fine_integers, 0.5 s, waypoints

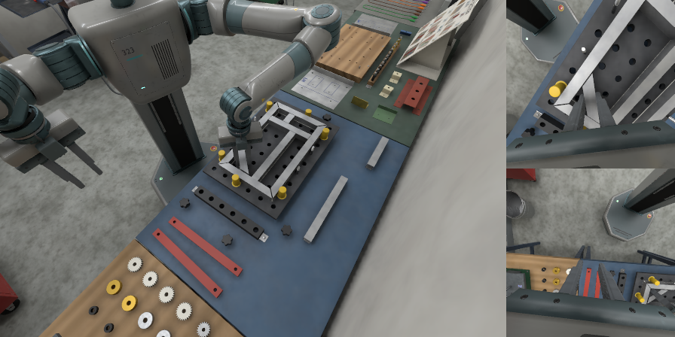R 425 -316 256, 0 1 -100, -24 97 1, 38. L 508 81 63, 0 0 -100, 46 89 0, 24. Base. Camera 913 -157 755, -44 30 -85, 60 80 -2
42542,-31581,25639,-3820,31168,85,3785,50842,8074,6314,-7447,-30503,-14,2438,0,0,0

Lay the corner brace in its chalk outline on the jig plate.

42554,-31575,25636,-3821,31176,63,3785,50869,7981,5867,-7443,-30511,-8,3638,1,0,3
